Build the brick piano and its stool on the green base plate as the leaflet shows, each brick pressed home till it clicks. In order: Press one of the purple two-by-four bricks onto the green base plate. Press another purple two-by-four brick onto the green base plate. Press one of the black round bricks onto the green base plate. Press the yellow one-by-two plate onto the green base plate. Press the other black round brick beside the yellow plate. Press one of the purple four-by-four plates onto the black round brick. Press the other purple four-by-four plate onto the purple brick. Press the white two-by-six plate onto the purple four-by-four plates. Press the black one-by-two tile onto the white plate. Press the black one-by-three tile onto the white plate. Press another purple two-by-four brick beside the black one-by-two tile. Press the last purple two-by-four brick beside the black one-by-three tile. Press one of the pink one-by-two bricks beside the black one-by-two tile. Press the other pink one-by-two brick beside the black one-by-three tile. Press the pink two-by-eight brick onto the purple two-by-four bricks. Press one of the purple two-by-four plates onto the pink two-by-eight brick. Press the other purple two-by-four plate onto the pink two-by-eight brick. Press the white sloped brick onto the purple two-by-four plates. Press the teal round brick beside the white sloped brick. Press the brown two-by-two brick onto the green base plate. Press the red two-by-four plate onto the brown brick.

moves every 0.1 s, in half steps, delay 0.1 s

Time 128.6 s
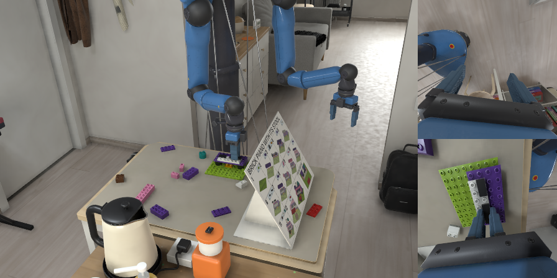C530 R509722597500600500536500593015e472676667 L631714649501600500567499426094e577676704

hold
hold
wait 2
R500490500
R500482500
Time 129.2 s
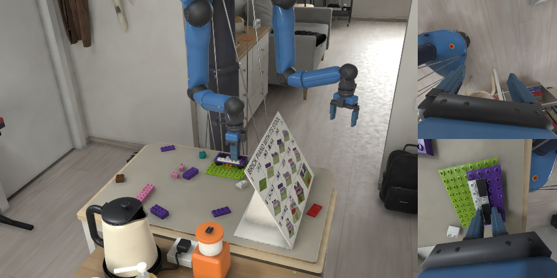C530 R509722597499600500536500593021e472675667 L631714649501600500567499426094e577676704

R500486500498500499500
hold
hold
R500500500500500500479
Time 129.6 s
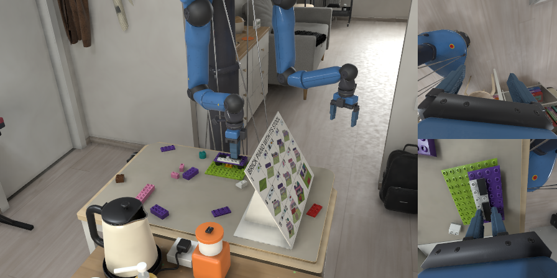C530 R509720597500600500536500593021e472675667 L631714649501600500567499426094e577676704

hold
hold
hold
hold
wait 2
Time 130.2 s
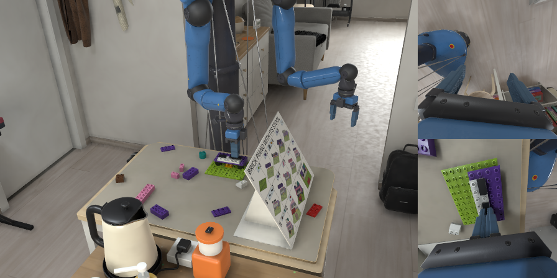C530 R509720597500600500536500593000e472675667 L631714649501600500567499426094e577676704

hold
R500504500
R500510500
R500516500
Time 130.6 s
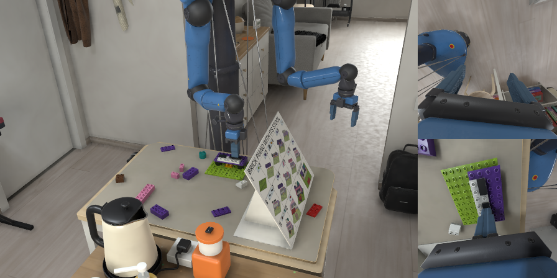C530 R509720597500600500536500593000e472675667 L631714649501600500567499426094e577676704

R500518500
R500518500
R500518500
hold
